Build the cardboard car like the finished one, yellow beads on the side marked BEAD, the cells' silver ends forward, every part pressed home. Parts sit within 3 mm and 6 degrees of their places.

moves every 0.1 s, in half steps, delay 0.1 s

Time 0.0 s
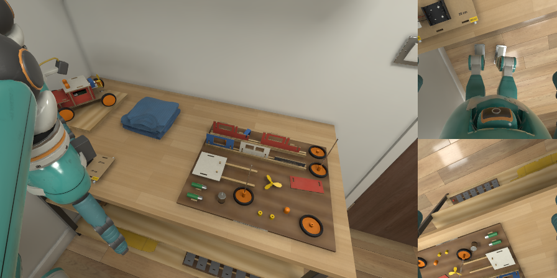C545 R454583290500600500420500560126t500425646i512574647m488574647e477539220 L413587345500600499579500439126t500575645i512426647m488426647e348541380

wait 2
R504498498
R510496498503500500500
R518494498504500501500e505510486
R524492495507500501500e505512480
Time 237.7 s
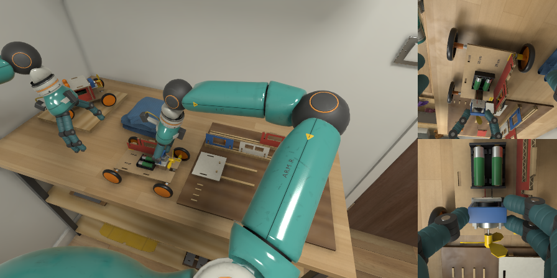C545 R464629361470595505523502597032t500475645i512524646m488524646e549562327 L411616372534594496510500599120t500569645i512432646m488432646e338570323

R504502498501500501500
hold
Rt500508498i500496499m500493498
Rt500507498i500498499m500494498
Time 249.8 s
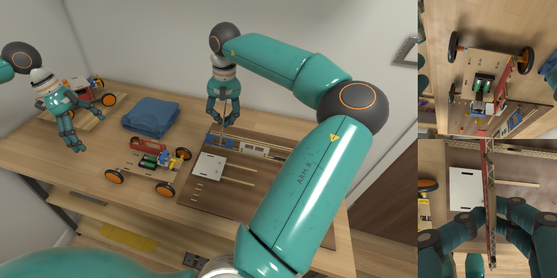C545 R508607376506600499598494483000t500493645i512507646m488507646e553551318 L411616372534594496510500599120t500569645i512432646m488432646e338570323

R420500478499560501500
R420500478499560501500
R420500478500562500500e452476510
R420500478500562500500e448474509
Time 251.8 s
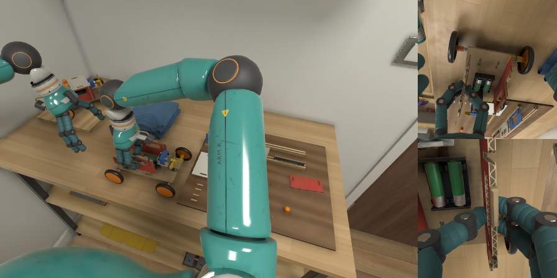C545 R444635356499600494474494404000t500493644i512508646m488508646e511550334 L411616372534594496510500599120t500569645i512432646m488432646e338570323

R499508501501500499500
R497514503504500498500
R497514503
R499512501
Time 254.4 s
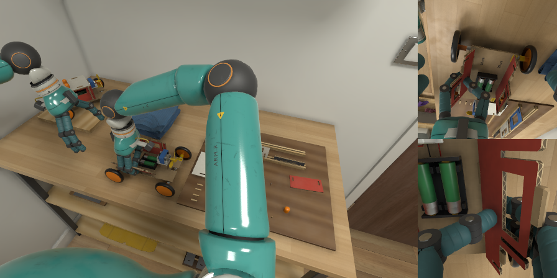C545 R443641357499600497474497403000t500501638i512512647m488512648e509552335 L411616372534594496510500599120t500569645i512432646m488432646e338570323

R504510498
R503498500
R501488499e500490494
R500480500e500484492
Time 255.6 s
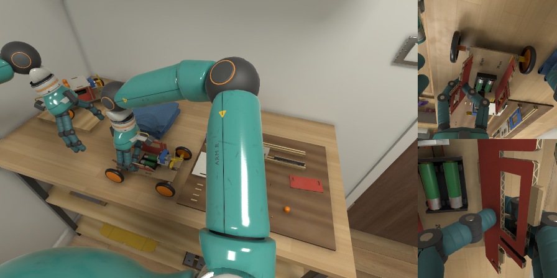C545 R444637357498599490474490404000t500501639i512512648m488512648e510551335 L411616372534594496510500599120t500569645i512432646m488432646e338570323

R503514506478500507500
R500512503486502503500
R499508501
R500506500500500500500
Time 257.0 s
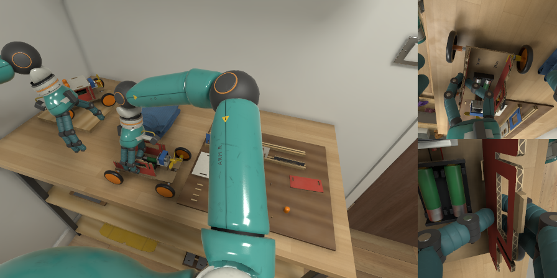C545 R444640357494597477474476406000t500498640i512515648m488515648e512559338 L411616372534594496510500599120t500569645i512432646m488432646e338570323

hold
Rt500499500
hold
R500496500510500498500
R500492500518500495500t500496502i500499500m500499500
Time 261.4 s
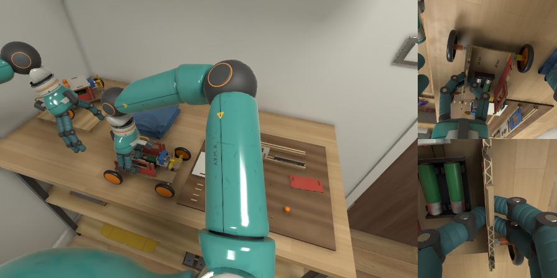C545 R443640356499600493475493403000t500493644i512507645m488507646e509553336 L411616372534594496510500599120t500569645i512432646m488432646e338570323

R501524499
hold
hold
R504530498
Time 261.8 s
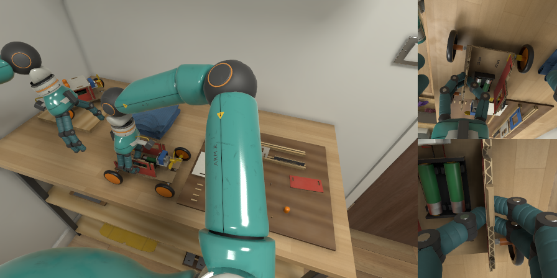C545 R443640356499600493475493403000t500493644i512508645m488507646e509553336 L411616372534594496510500599120t500569645i512432646m488432646e338570323

R506534497
R506534497
R504534496
hold
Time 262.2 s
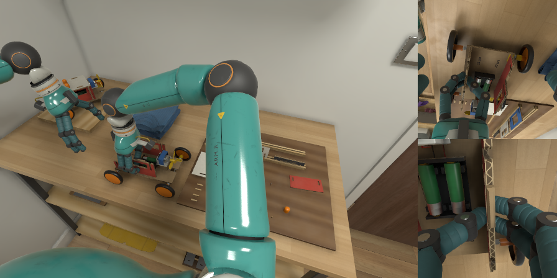C545 R443640356499600494475494403000t500494644i512508645m488508646e509553336 L411616372534594496510500599120t500569645i512432646m488432646e338570323

hold
hold
hold
hold
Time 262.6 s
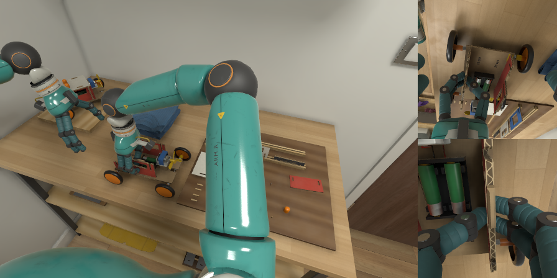C545 R443640356499600494475494403000t500494643i512508645m488508646e509553336 L411616372534594496510500599120t500569645i512432646m488432646e338570323

hold
hold
hold
hold
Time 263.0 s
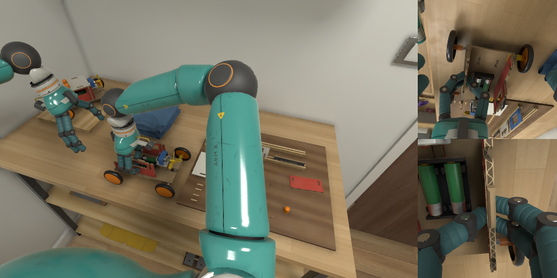C545 R443640356499600494475494403000t500494643i512508645m488508646e509553336 L411616372534594496510500599120t500569645i512432646m488432646e338570323

hold
hold
hold
hold
hold
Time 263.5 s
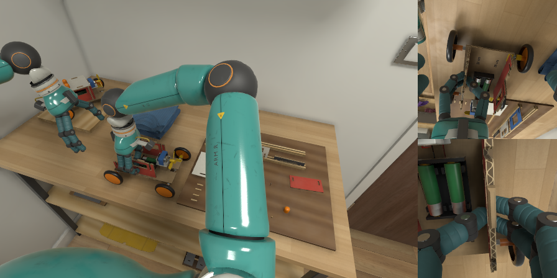C545 R443640356499600494475493403000t500494643i512508645m488508646e509553336 L411616372534594496510500599120t500569645i512432646m488432646e338570323

hold
hold
hold
hold
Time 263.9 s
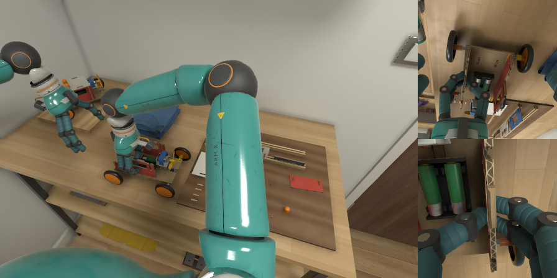C545 R443640356499600494475493403000t500494643i512508645m488508646e509553336 L411616372534594496510500599120t500569645i512432646m488432646e338570323

hold
hold
hold
R504518498
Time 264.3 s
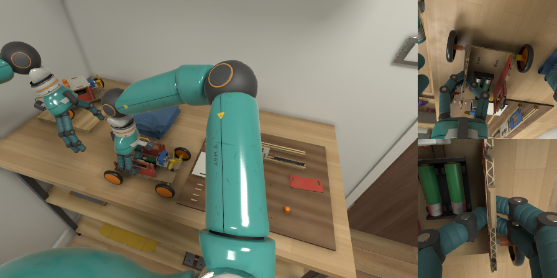C545 R443640356499600494475493403000t500494643i512508645m488508646e509553336 L411616372534594496510500599120t500569645i512432646m488432646e338570323

R504504498t500519490i500483493m500482492
R503502497t500507497i500494498m500493498
R501504499500498500500t500499500i500501500m500501500
Rt500498499i500502499m500502499
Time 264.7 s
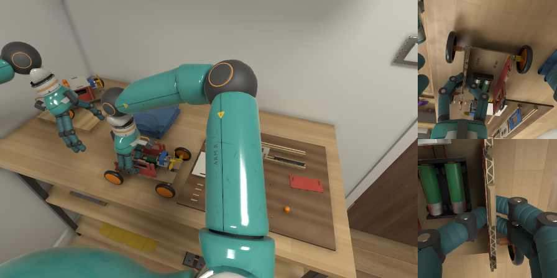C545 R444640356499600493475493403000t500493644i512509646m488509647e509553336 L411616372534594496510500599120t500569645i512432646m488432646e338570323

Rt500498499i500503499m500503499
Rt500497500i500504500m500504500
Rt500494501i500505501m500505500
Rt500494501i500503501
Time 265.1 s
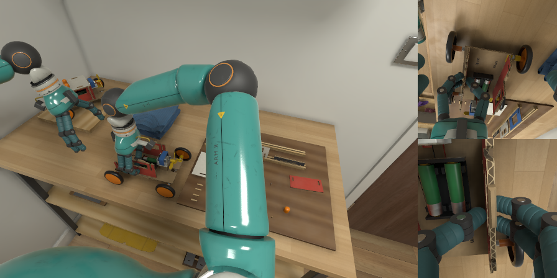C545 R444640356499600493476493403005t500490643i512512645m488512646e509553336 L411616372534594496510500599120t500569645i512432646m488432646e338570323

Rt500495501i500502501
Rt500497501
R500494500t500497501
R500462500
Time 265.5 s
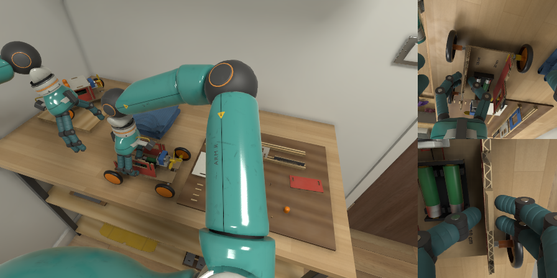C545 R444640356499600493476493403013t500485644i512515646m488516646e509553336 L411616372534594496510500599120t500569645i512432646m488432646e338570323

R501426501t500498501i500501500m500501500
R512410508
R527412515e529464475
R556424530500502500500
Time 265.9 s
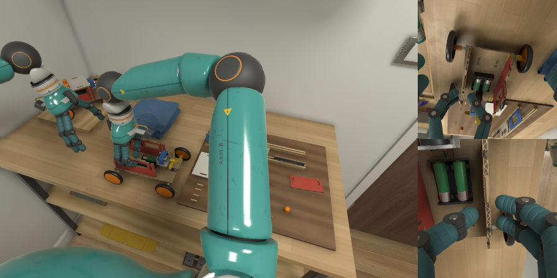C545 R445627356499600493476493403017t500482646i512516647m488516646e512548333 L411616372534594496510500599120t500569645i512432646m488432646e338570323

R585438544
R604462553
R610486558500502500500
R613498561
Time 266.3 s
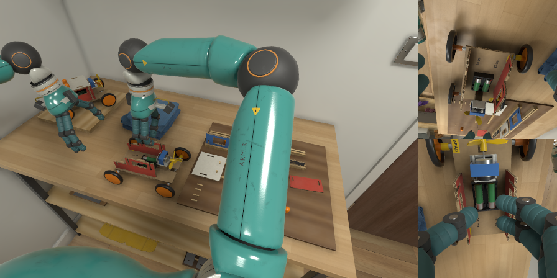C545 R461614365499600493475493403017t500482646i512516647m488516646e524544329 L411616372534594496510500599120t500569645i512432646m488432646e338570323

R614500559e555516491
R614502559e548518493
R613504561500502500500e542524496
R610520558e535530500
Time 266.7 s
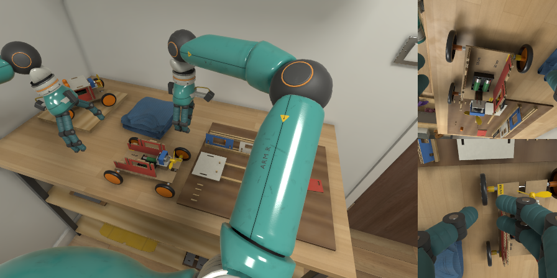C545 R486613378499600493475493404017t500482646i512516647m488516646e537548327 L411616372534594496510500599120t500569645i512432646m488432646e338570323

R603540554e528534505
R582572544e524542509
R559590530e519544512
R530566517
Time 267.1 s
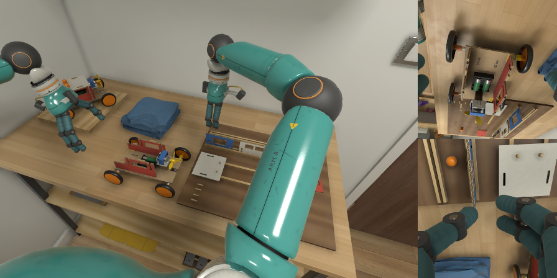C545 R507622390498600493474493404017t500482646i512516647m488516646e544556328 L411616372534594496510500599120t500569645i512432646m488432646e338570323

R509522505503502500500
hold
R499498499
hold
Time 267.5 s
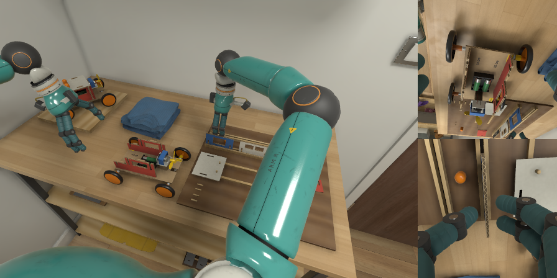C545 R511630392498600494473493404017t500482646i512516647m488516646e545560329 L411616372534594496510500599120t500569645i512432646m488432646e338570323

hold
R499522501497500500500t500503499i500498500m500499500
R499542501t500506498i500496499m500497499
R499542501t500501500i500499500m500499500
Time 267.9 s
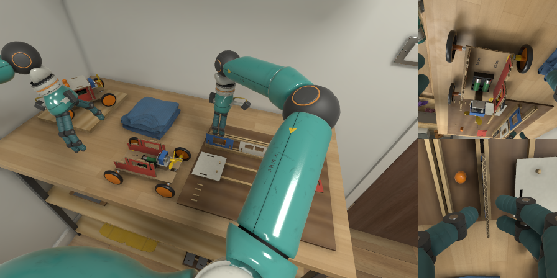C545 R511632392498600493473493404017t500483646i512516647m488516646e545561330 L411616372534594496510500599120t500569645i512432646m488432646e338570323

R500526500i500501500
R500512500
hold
hold
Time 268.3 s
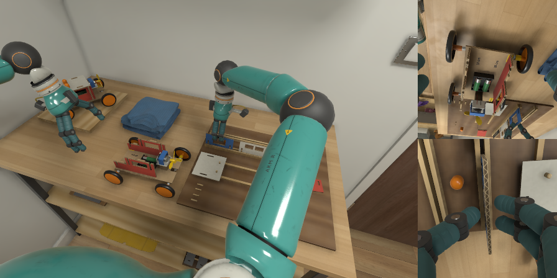C545 R511638392498600492473492404014t500484645i512515646m488515646e545564331 L411616372534594496510500599120t500569645i512432646m488432646e338570323

R500500500t500504500i500496500m500497500
Rt500505500m500496500
Rt500505500i500495500m500496500
Rt500505500i500495500m500496500
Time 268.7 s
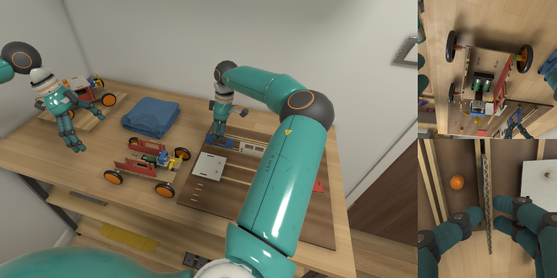C545 R511638392498600493473492404008t500488645i512512646m488513646e545564331 L411616372534594496510500599120t500569645i512432646m488432646e338570323

Rt500505500i500495500m500496500
Rt500505500i500495500m500496500
Rt500500499i500500499m500496500
Rt500504498i500497498m500498499
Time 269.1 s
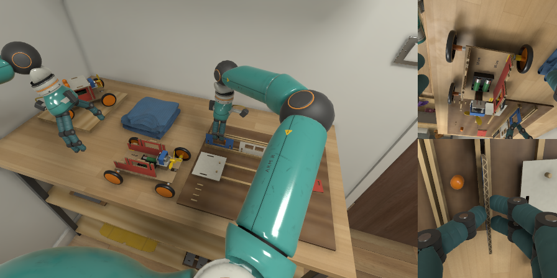C545 R511638392498600493473492404001t500491646i512509647m488510647e545564331 L411616372534594496510500599120t500569645i512432646m488432646e338570323

Rt500508496i500494497m500496497
Rt500511495i500492497m500495497
Rm500494497
Rt500509496
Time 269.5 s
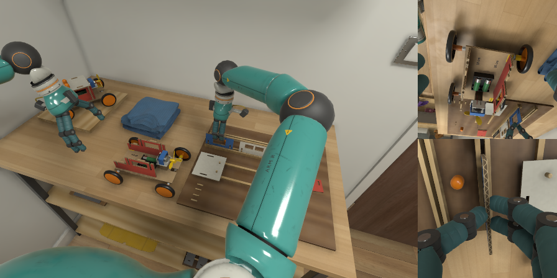C545 R511638392498600493473492404000t500492645i512509646m488509646e545564331 L411616372534594496510500599120t500569645i512432646m488432646e338570323

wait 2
R499476499
R494450497499504501500
R481430491500516500500
R468422481500526500500
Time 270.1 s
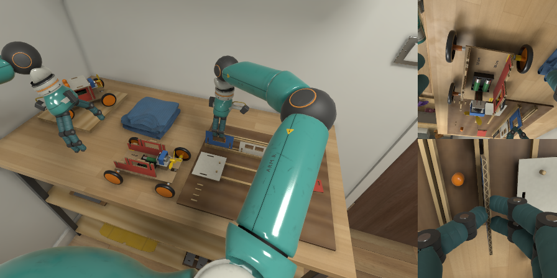C545 R510633392498600492472492404000t500492645i512509646m488509646e545562330 L411616372534594496510500599120t500569645i512432646m488432646e338570323

R458412475500536500500e487450482
R451408471500544500500e481444479
R441418467500548500500
R438436464499552499500
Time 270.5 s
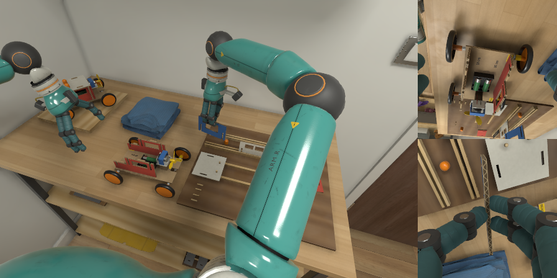C545 R502614387496600494448493415000t500492645i512509646m488509646e542551326 L411616372534594496510500599120t500569645i512432646m488432646e338570323

R438462464499554499500
R438484464500556500500
R436498463499556501500e490488496
R438500464500556500500e492498503
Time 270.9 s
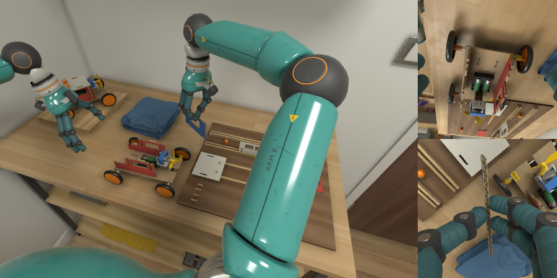C545 R488605379495600496419494442000t500492645i512509646m488509646e538543323 L411616372534594496510500599120t500569645i512432646m488432646e338570323

R436504466500556500500e487498505
R436506466500554500500e483496503
R436512463500554500500e480498506
R436518463500556500500
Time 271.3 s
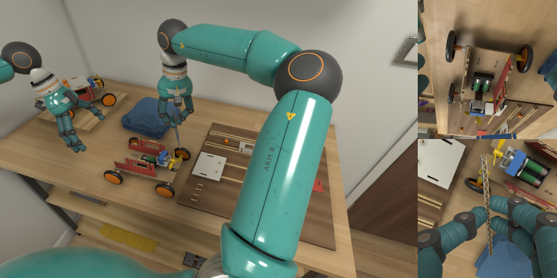C545 R475606371495600498402494479000t500492645i512509646m488509646e535542324 L411616372534594496510500599120t500569645i512432646m488432646e338570323

R438526464499556501500
R441526467499552501500
R464518480500532500500
R488506492500512500500
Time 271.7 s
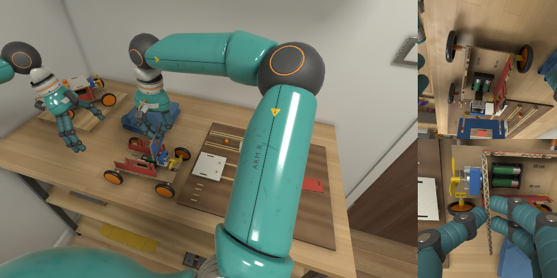C545 R461611364495600500402495519000t500492645i512509646m488509646e528540324 L411616372534594496510500599120t500569645i512432646m488432646e338570323

hold
hold
R500510500499502501500
R501522499499504501500
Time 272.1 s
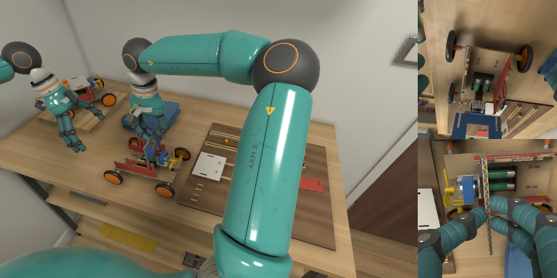C545 R460612362495600501403495524000t500492645i512509646m488509646e527539324 L411616372534594496510500599120t500569645i512432646m488432646e338570323

R503528500
R501526501
R500528500
R500528500
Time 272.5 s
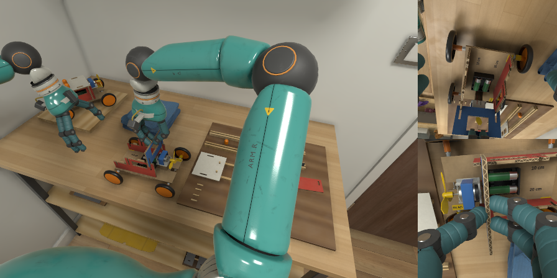C545 R460617362494600500404494526000t500492645i512509646m488509646e527541326 L411616372534594496510500599120t500569645i512432646m488432646e338570323

R500518500
hold
hold
hold
R500508500501500501500
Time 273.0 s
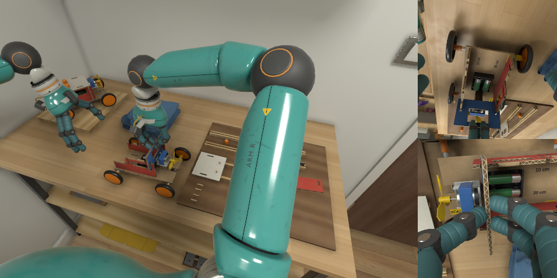C545 R460621362494600500404494526000t500492645i512509646m488509646e527543327 L411616372534594496510500599120t500569645i512432646m488432646e338570323

R500516500
R500518500
R499518501
R500520500
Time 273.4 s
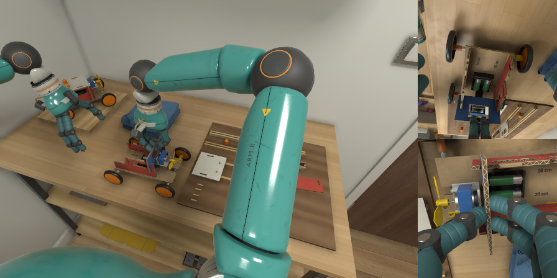C545 R460624362493600501404493526000t500492645i512509646m488509646e527543327 L411616372534594496510500599120t500569645i512432646m488432646e338570323

R500522500
R500514500
hold
hold
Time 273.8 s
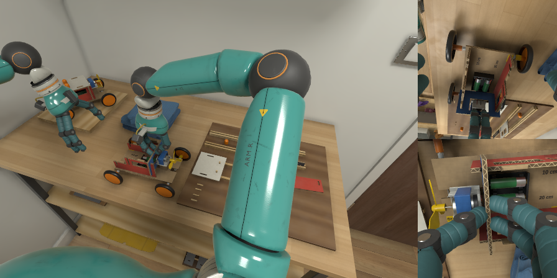C545 R460627362493600501404493526000t500492645i512509646m488509646e527545328 L411616372534594496510500599120t500569645i512432646m488432646e338570323

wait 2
R500500500t500504498i500496499m500497499
Rt500499500i500499500m500499500
Rt500498500i500501500m500501500
Rt500498500i500503500m500503500
Rt500497500i500504500m500504500
